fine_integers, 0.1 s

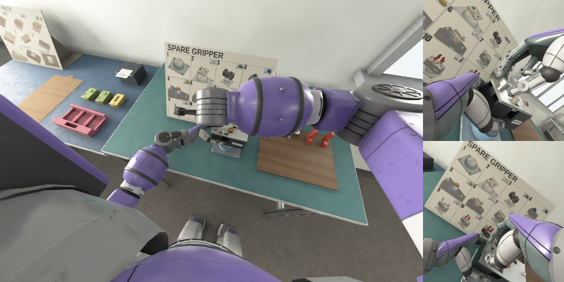R 379 77 989, 0 0 -100, 100 -2 0, 24, tips 16 28 124, 24 66 125, 6 68 125, -10 43 56. L 379 46 920, -3 -98 -19, -100 4 -1, 50, tips 16 -14 124, 21 -79 126, 4 -79 125, -12 -78 122. Base. Head 15 61. Camera 85 17 1402, 47 13 -87, 26 -97 0
37919,7727,98884,22394,22012,-31,2414,1584,2797,12430,2401,6622,12510,620,6798,12524,-1016,4305,5562,37946,4622,92013,13189,-13737,10927,4993,1557,-1394,12425,2120,-7863,12558,439,-7912,12522,-1194,-7850,12166,0,0,0,2615,10653

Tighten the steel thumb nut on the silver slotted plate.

37914,7740,98884,16790,26619,42,2517,1584,2696,12430,2400,6636,12509,619,6808,12521,-1016,4105,5962,37942,4631,91819,13229,-13725,10870,3542,1578,-5096,11425,2111,-5769,12152,381,-6841,12309,-1173,-7267,12083,2,-4,1,2615,10651
